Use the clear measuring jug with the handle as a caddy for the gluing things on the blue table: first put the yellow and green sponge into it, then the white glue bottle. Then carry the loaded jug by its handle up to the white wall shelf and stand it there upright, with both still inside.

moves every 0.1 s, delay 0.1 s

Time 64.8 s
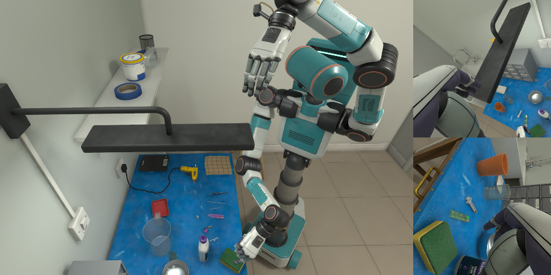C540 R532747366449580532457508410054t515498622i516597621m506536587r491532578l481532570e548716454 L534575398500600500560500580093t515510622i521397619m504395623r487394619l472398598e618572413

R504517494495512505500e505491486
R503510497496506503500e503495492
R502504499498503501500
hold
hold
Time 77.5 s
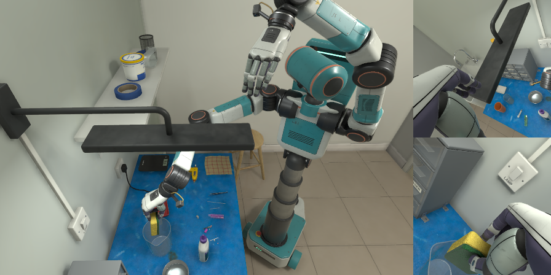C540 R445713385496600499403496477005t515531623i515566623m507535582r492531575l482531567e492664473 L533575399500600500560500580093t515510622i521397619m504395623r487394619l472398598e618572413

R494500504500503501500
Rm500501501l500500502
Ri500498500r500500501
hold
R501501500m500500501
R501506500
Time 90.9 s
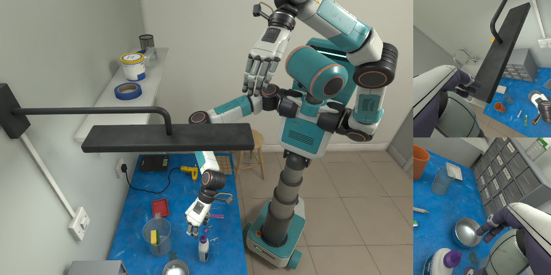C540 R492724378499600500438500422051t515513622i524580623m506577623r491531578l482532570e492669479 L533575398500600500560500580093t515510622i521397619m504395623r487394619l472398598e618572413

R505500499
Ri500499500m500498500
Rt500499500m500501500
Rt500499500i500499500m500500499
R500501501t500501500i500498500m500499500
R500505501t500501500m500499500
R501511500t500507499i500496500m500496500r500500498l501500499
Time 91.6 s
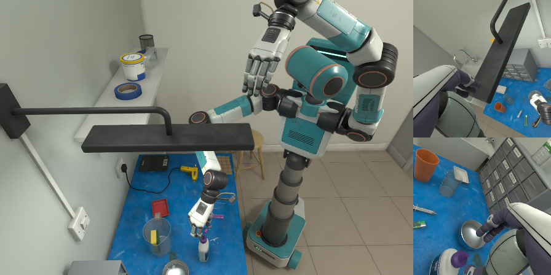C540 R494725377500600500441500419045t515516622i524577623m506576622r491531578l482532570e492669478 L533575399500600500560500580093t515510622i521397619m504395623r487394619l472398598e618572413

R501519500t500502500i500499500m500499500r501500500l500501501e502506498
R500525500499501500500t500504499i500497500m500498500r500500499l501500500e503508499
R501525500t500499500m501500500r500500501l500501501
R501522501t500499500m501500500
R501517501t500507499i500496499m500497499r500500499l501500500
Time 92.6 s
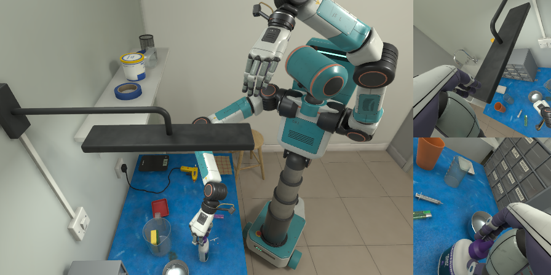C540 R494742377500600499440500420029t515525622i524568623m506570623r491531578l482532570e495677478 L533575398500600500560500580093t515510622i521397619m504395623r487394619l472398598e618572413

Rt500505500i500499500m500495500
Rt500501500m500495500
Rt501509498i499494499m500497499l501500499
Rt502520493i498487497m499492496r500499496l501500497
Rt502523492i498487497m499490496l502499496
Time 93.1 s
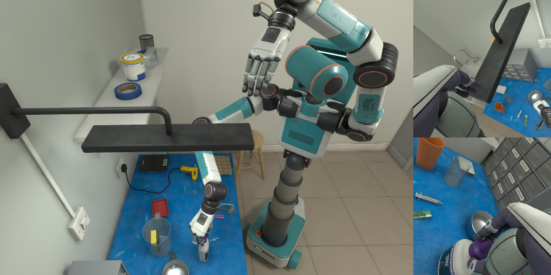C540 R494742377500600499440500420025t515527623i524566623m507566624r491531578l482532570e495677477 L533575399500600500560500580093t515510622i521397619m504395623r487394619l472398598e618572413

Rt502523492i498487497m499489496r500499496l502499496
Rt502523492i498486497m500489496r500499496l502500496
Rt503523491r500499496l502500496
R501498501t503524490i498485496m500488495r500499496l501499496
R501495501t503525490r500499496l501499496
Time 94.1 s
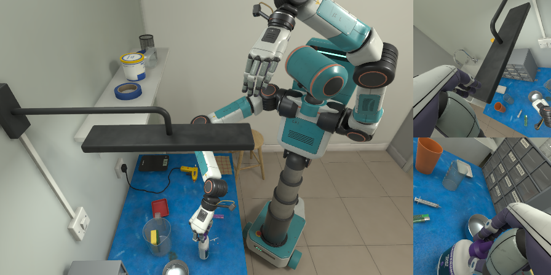C540 R494735377500600500440500420021t515529622i524564623m507565623r492528568l483530558e494674478 L533575398500600500560500580093t515510622i521397619m504395623r487394619l472398598e618572413

R479462506500495500500t504530487e491478509
R473463507500494500500e492480512
R468463509500493500500e493481514
R465464510500492500500r500501498e494481514
R464466510500492500500e495482512
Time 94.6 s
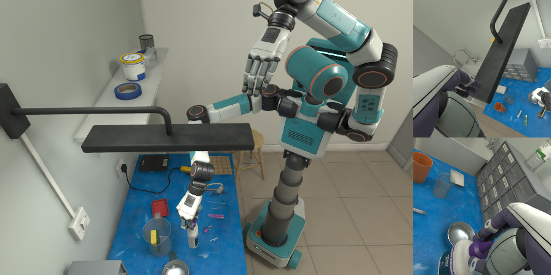C540 R482715381500600500448500414021t515529622i525563623m507565623r492528565l483531557e489663485 L533575398500600500560500580093t515510622i521397619m504395623r487394619l472398598e618572413

R463470510500492500500
R461476510500491500500
R461483510500491501500
R465491510500492501500
R471496509500493500500
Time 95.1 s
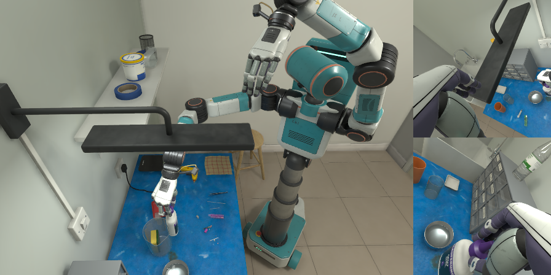C540 R461701386500600500463500407021t515529622i525563623m507565623r492529564l483531557e487656489 L533575398500600500560500580093t515510622i521397619m504395623r487394619l472398598e618572413

R480499506500495500500
R489499503500497501500
R496499502
hold
hold
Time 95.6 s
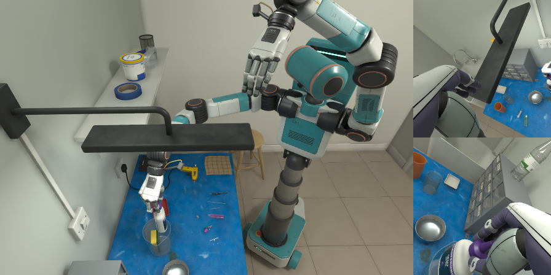C540 R451701389500600500471500404021t515529622i525563623m507565623r492529564l483531557e488657488 L533575398500600500560500580093t515510622i521397619m504395623r487394619l472398598e618572413

hold
Rt505530486l501500500
hold
R501497500
hold
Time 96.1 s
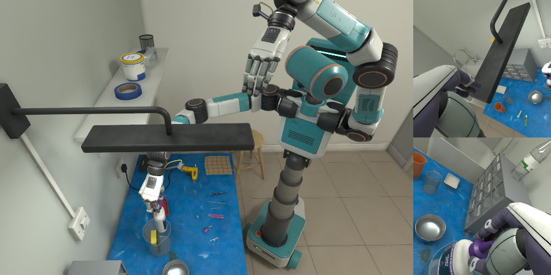C540 R451701389500600500471500404021t516529622i525563623m507565622r492529564l483531556e488657488 L533575398500600500560500580093t515510622i521397619m504395623r487394619l472398598e618572413

hold
hold
R501503500500501500500
R501508500
R501518501500502500500
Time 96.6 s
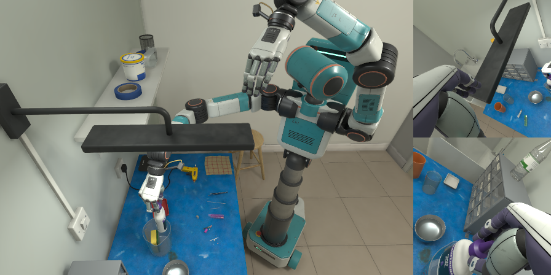C540 R451701389500600500470500405021t516529622i525564623m507565622r492529564l483531556e488657488 L533575398500600500560500580093t515510622i521397619m504395623r487394619l472398598e618572413

R500525500
R501531501500501500500e502510501
R501532500e502510499
R500532501e503512498
R500531500e503513495
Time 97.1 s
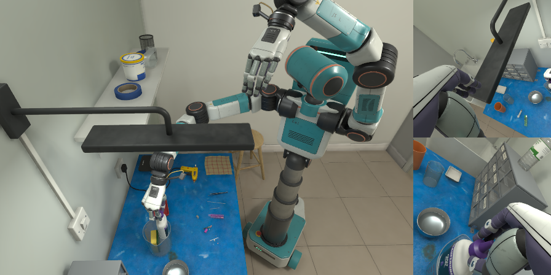C540 R451716389500600500468500405021t516529622i525564623m507565622r492529564l483531556e488662487 L533575398500600500560500580093t515510622i521397619m504395623r487394619l472398598e618572413

R499530500
R499529500
R499526500
R499524500
R499519500
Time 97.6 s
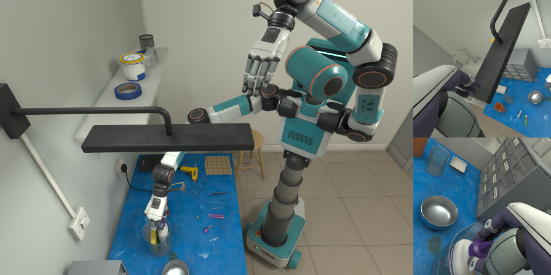C540 R450733389500600500468500405021t516529622i525564623m507565622r492529564l483531556e491670484 L533575398500600500560500580093t515510622i521397619m504395623r487394619l472398598e618572413

R500513501
R501507500
R501504500t503523491i497487497m499489496
R500501500t501508498i499496499m500496499
Rt500499500i500501500m500501500r500500501
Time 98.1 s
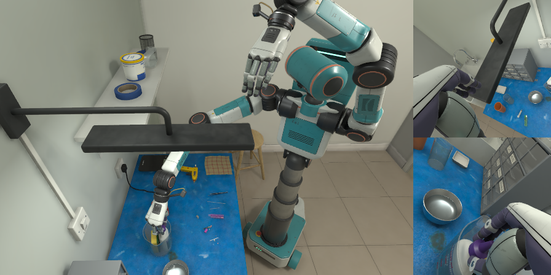C540 R450741389500600500468500405021t516529622i525564623m507565622r492529564l483531556e492673482 L533575399500600500560500580093t515510622i521397619m504395623r487394619l472398598e618572413

Rr500500501
Ri500501500m500501500r500500499
Rt500500499i500502500m500501500r500500499
Rt500498499i500506500m500503499
Rt500494500i500508500m500508500r500500503l500499503
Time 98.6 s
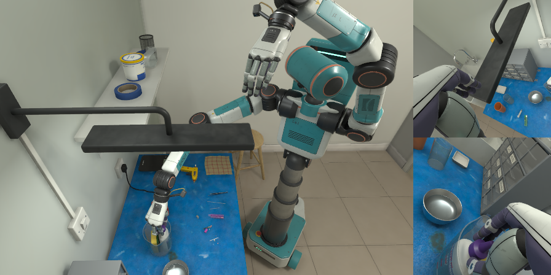C540 R450741389500600500468500405026t516526622i525567623m507567623r493529565l483531556e492673482 L533575399500600500560500580093t515510622i521397619m504395623r487394619l472398598e618572413

Rt499494500i499507499r499501507l499500508
Rt499497500i499503499m499504500r499501506l499500507
Ri499500500m499500500l499502510
Rr500501503
Rt500501500r500501503
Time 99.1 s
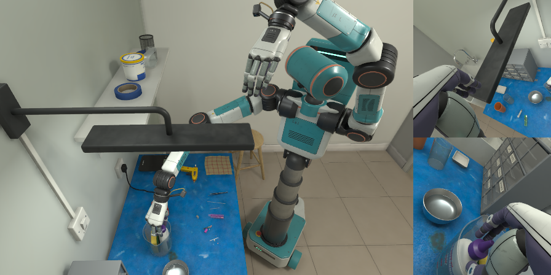C540 R450741389500600500468500405038t515521622i524573623m506574622r492530572l482531566e492673482 L533575398500600500560500580093t515510622i521397619m504395623r487394619l472398598e618572413

Rr500501503l501501503
Rr499501503
R501498500l501501502
R501494500r500500502
R500489501r500500501
R500481501499500500500
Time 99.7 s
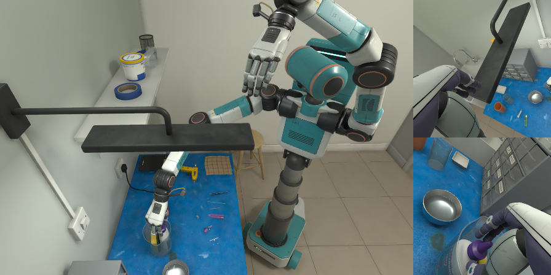C540 R450739389500600500468500405036t515522622i524573623m506573623r491532578l482532570e492673483 L533575398500600500560500580093t515510622i521397619m504395623r487394619l472398598e618572413

R500474501499501499500t500498500i500502499m500502500
R500472503496503496500e494487512
R500474506493505494500i500502500
R499482511490508491500
R499489513487511488500
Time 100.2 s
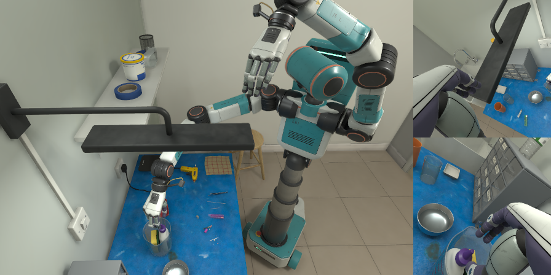C540 R450726390506599492462494408040t515520622i524575623m506575623r491532578l482532570e490668489 L533575398500600500560500580093t515510622i521397619m504395623r487394619l472398598e618572413

R498494515484512487500
R499497516483513486500
R499498517482514485500
R499498516482514485500
R499498516483513485500
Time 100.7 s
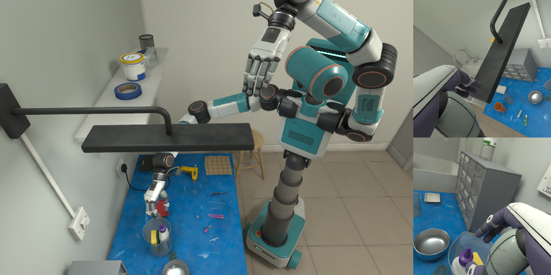C540 R450723398525587458438481424040t515520622i524575623m506575623r491532578l482532570e490671505 L533575399500600500560500580093t515510622i521397619m504395623r487394619l472398598e618572413

R500498516483513486500
R500498515483513486500
R500499515483513485500
R501500515483513485500
R501499515483514486500
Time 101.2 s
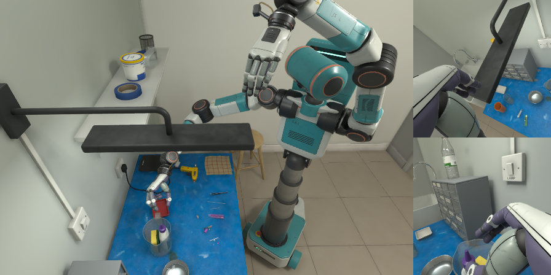C540 R450722405530560426416481449040t515520622i524575623m506575623r491532578l482532570e495677519 L533575399500600500560500580093t515510622i521397619m504395623r487394619l472398598e618572413

R501499515482514486500
R502500515482513486500
R502500515483513485500
R501500514483513486500
R499505513484512488500
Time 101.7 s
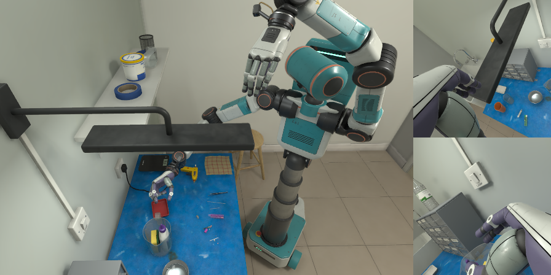C540 R450720412520525405403494478040t515520622i524575623m506575623r491532578l482532570e507695529 L533575399500600500560500580093t515510622i521397619m504395623r487394619l472398598e618572413

R497512513486509489500
R493521511489504493500
R489532510492501496500e528532469
R486541508495497499500e516522461
R484545507497495502500e503512455
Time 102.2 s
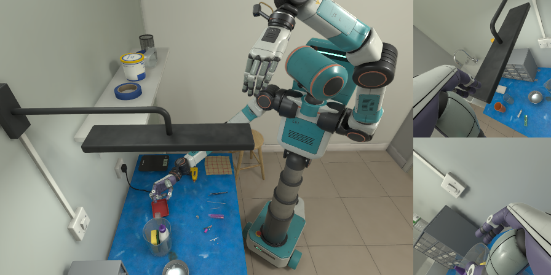C540 R445731419513502401401505488040t515520622i524575623m506575623r491532578l482532570e525715521 L533575399500600500560500580093t515510622i521397619m504395623r487394619l472398598e618572413

R486544506498495502500
R488537506499495502500
R491526505499496502500
R495515503
R498507502
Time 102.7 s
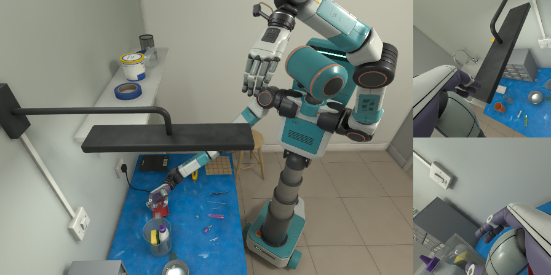C540 R439750422521499402402500479040t515520622i524575623m506575623r491532578l482532570e520715498 L533575398500600500560500580093t515510622i521397619m504395623r487394619l472398598e618572413

hold
R500500501
hold
R500500500
hold
R500499499
R501500496
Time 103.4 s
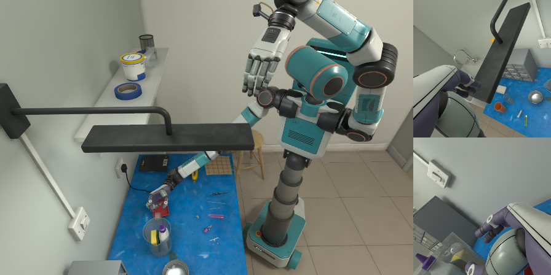C540 R439751422521500402402500479040t515520622i524575623m506575623r491532578l482532570e519713496 L533575399500600500560500580093t515510622i521397619m504395623r487394619l472398598e618572413

R502500492
R503500487
R504499484
R505500484501500500500
R504499485
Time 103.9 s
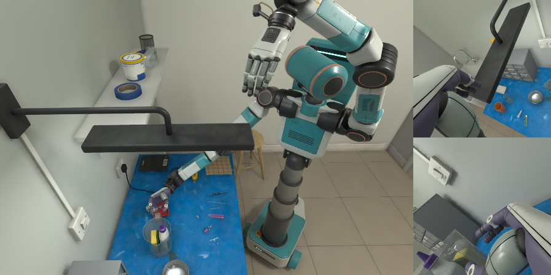C540 R440751417521499402402500479040t515520622i524575623m506575623r491532578l482532570e519713493 L533575399500600500560500580093t515510622i521397619m504395623r487394619l472398598e618572413

R503499486
R503500486
R503500486
R503499489t500503500i500495500m500497500
R502499493t500505500i500494500m500496500
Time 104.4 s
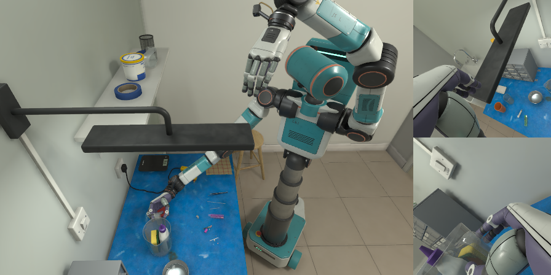C540 R442751409521500402402500479040t515520622i524575623m506575623r491532578l482532570e520713488 L533575398500600500560500580093t515510622i521397619m504395623r487394619l472398598e618572413

R502500496i500494500m500496500
Rt500504500i500494500m500496500
Rt500503500i500494500m500496500
Rt500503500i500494499m500496500
Rt499503500i500493499m500496500
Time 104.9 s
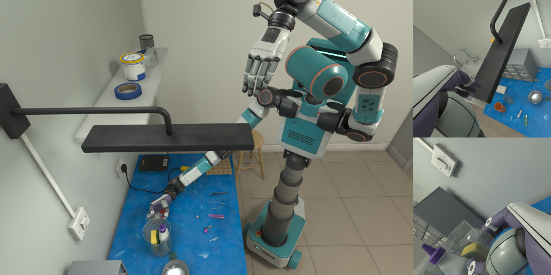C540 R442751406521500402402500479027t516526622i524566623m506569623r491532578l482532570e520713487 L533575398500600500560500580093t515510622i521397619m504395623r487394619l472398598e618572413

Rt499504500m500496500
Rt500504500m500496500
Rt500504500m500496500
Rt500504500i500497499m500496500
Rt500504500m500496500
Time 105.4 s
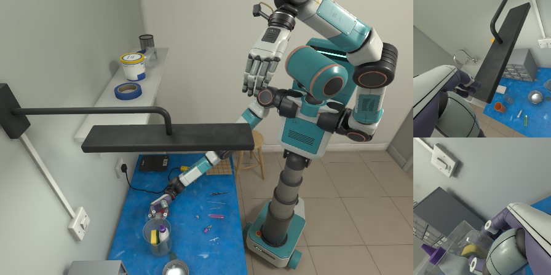C540 R442751406521500402402500479016t515531622i524560622m506563623r491532578l482532570e520713487 L533575399500600500560500580093t515510622i521397619m504395623r487394619l472398598e618572413

Rt500504500i500499500m500496500
Rt500504500i500502500m500496500
Rt500504500m500496500
Rt500504500i500499500m500496500
Rt500504500i500495499m500496500
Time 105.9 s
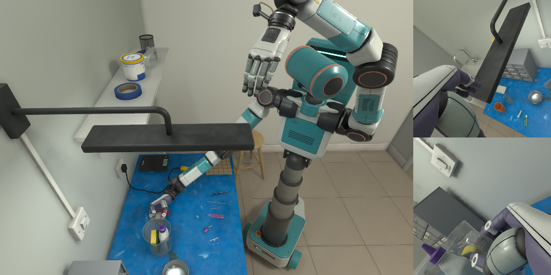C540 R442751406521500402402500479007t515536622i524559622m506557623r491532578l482532570e520713487 L533575399500600500560500580093t515510622i521397619m504395623r487394619l472398598e618572413

Rt500504500m500496500
R500497500499500500500t500502500i499498500m500499500
R500494500498500500500t502514494i498494498m500495497r500499497l501499498
R500488500496500500500t504525487i497488496m499490494r500499496l501499496
R500482501494500499500t505530483i497484494m499487492r500499496l502499496
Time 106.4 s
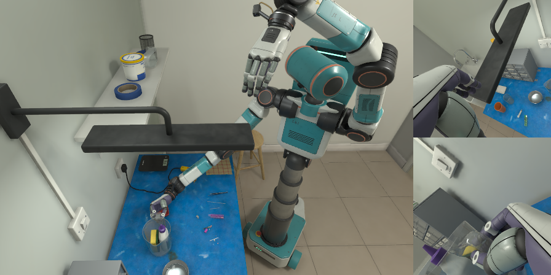C540 R442750406521499402402500479000t515540622i524557622m506552622r491532578l482532570e520713487 L533575398500600500560500580093t515510622i521397619m504395623r487394619l472398598e618572413

R500478501493500499500t504525485r500499496l502499496
R500474500492500499500t504525486r500499496l502500496
R500474500492500499500t504524487i496484494r500499496l501500496
R500476500492500499500r500499496l501500496
R501482500493500499500i495485494m500493496r500499496l501500496
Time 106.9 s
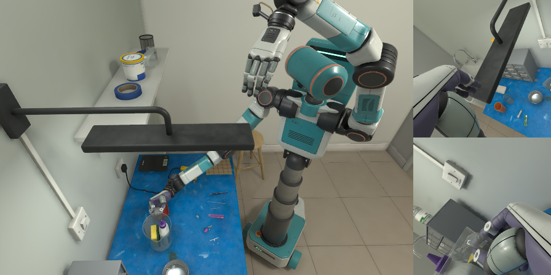C540 R442739407521488403402499479000t516543619i525555621m505547619r492531570l483531562e523716490 L533575398500600500560500580093t515510622i521397619m504395623r487394619l472398598e618572413

R501488500495500500500
R501493500497500500500t504526486i495487495r500499497l501500497
hold
Rr500499498
R501498500498500499500
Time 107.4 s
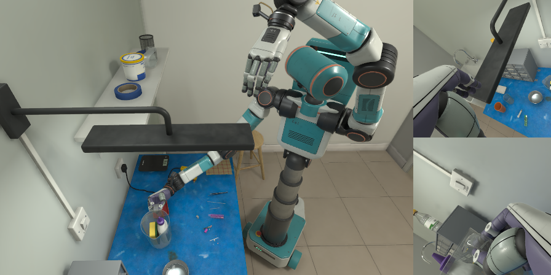C540 R442734407521482404402498479000t516543620i521555621m505546619r492530565l483531557e524717491 L533575398500600500560500580093t515510622i521397619m504395623r487394619l472398598e618572413

hold
Rt502525486
hold
R500498500498500500500
R500494500
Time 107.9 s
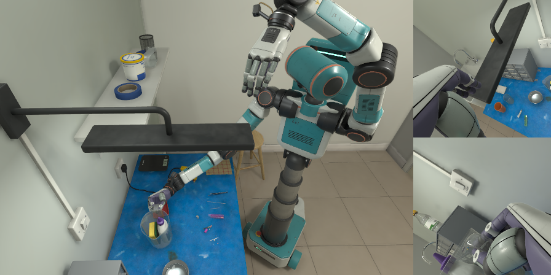C540 R442734407521481404402498479000t516542620i521555621m505545618r492530564l483531557e524717490 L533575398500600500560500580093t515510622i521397619m504395623r487394619l472398598e618572413

R501489501497500501500
R504480502495502502500t501525487
R507471502494504503500
R512462502495507503500
R516456503496511502500
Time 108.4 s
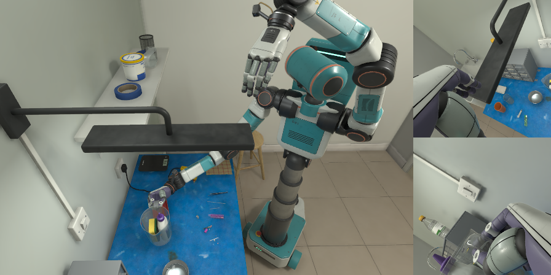C540 R443726407519477404402494482000t516542620i521555621m505545618r492530564l483531557e527719492 L533575398500600500560500580093t515510622i521397619m504395623r487394619l472398598e618572413

R523453504496514501500
R526450505497516500500
R528450505498517500500t500525487
R528450505498518500500
R528450505498518500500e515505508
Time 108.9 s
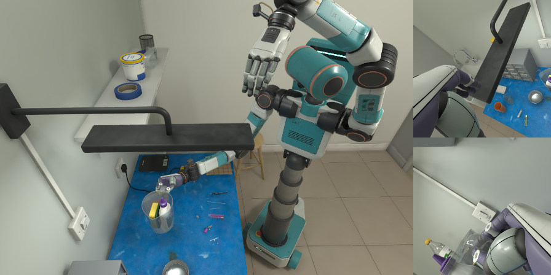C540 R454702409493476403401492509000t516542620i521555621m505545618r492529564l483531557e544727503 L533575398500600500560500580093t515510622i521397619m504395623r487394619l472398598e618572413

R528449505498518501500e513504498
R528450504498518500500t499524488i499486494e513505486
R527450503498518500500e510504478
R527450503498517501500e503502475
R526450504498517501500e494498474
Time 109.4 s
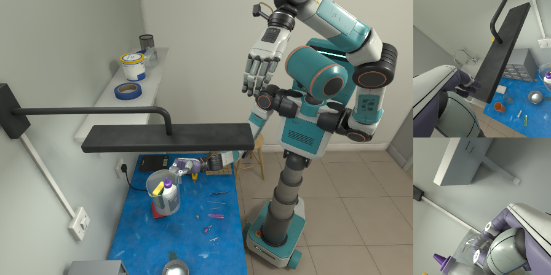C540 R468677412460476411410493542000t515542620i522554621m505545618r492530564l483531557e549729502 L533575398500600500560500580093t515510622i521397619m504395623r487394619l472398598e618572413

R524451505498518501500e483494473
R523451507498517501500i499488496e479491468
R518451511499516501500e478489467
R513451515499516501500e482487463
R508451520499515501500t499524488i497489496e475482468
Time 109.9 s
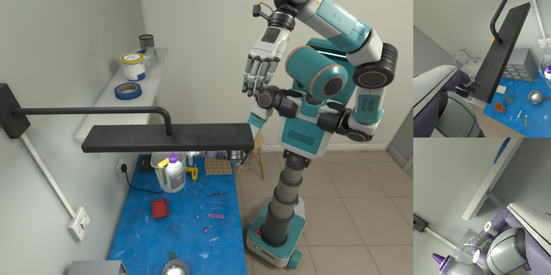C540 R479654415437476426425493566000t515542620i524553621m505545618r492530564l483531557e541725487 L533575398500600500560500580093t515510622i521397619m504395623r487394619l472398598e618572413

R505452523499514501500e473480470
R503453525499514501500e477480469
R503453525499514501500e482477465
R503453525499514501500
R503453525499514501500e477469471
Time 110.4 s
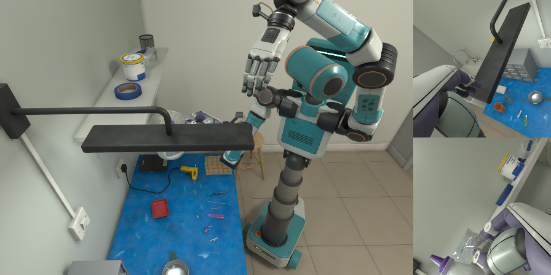C540 R481627430417477449449492586000t515542620i525553621m505545618r492530564l483531557e529714468 L533575398500600500560500580093t515510622i521397619m504395623r487394619l472398598e618572413

R503454525499513501500e474465476
R502454525499513501500e476463478
R500456524499513501500e480465480
R497459522499512502500
R487468518499510501500
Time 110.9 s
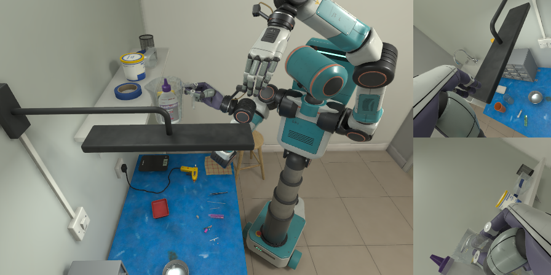C540 R482602444407477471472493596000t515542620i525553621m505545618r492530564l483531557e517694453 L533575399500600500560500580093t515510622i521397619m504395623r487394619l472398598e618572413

R477478514500508501500
R465490508
R457498503499501502500
R452503500e487504522
R451505500
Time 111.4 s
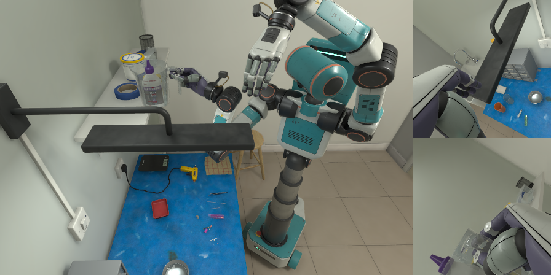C540 R467593451404477482484493598000t515542620i525553621m505545618r492530564l483531557e510686455 L533575399500600500560500580093t515510622i521397619m504395623r487394619l472398598e618572413

R453506500
R456506500500500501500
R461507500
R466508500
R472507500
